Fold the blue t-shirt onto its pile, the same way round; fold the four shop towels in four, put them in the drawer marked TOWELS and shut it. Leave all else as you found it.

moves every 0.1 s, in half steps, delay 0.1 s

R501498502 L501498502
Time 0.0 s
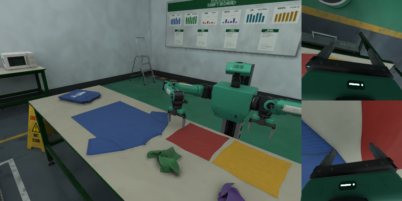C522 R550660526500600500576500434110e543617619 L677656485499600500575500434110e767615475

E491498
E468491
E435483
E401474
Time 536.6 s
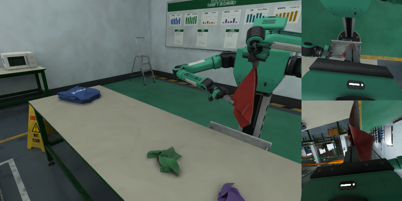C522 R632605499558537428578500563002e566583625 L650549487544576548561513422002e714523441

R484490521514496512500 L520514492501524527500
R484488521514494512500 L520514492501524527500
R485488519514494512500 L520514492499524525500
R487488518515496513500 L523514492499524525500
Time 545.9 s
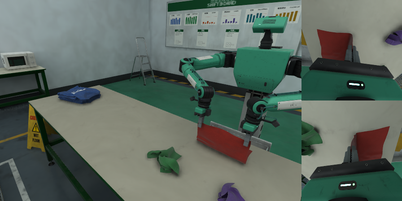C522 R581638481491599491570512570002e569562577 L627639434491599491430488430002e724567432

R529498533486502514500 L528500529484502515500
R529504533484502515500 L528504532484500515500
R530510532485500517500e492496521 L528508532485500517500
R530514532485500517500e495502515 L529514530485500517500
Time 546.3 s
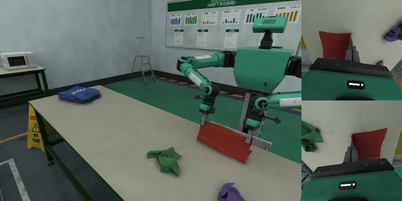C522 R587639489478595479568530567002e566561583 L634640441479595479432470433002e733568430

R529518530485500517500 L528518529484502515500
R528522532484500515500 L526522527484502515500
R525524529484500515500 L525526526484500515500
R523526527484502515500 L522524526484500515500
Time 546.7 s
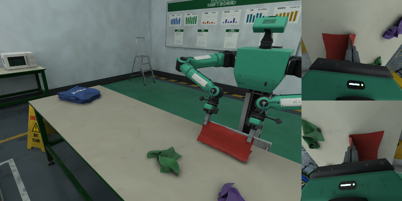C522 R592643494469590469564544563002e565564587 L639644446469590470435457437002e739572430

R522528523487500515500 L524528525486500514500
R521532522487500515500 L521532522487500515500
R519536520487500515500 L519536520487500515500
R518538519486500514500 L518538519486500514500
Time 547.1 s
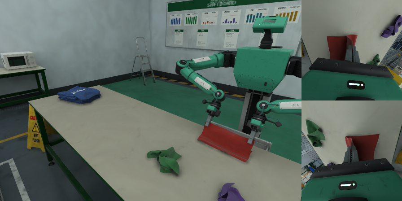C522 R597651499458581460558558557002e566572588 L643652451458581460442442443002e743579431

R515538519486500514500e507536496 L515538516486500514500
R514536514487500512500e509536495 L511536514487500515500
R510532510490500513500e510536493 L510532510488500514500
R507526507491500511500 L507524507490500510500
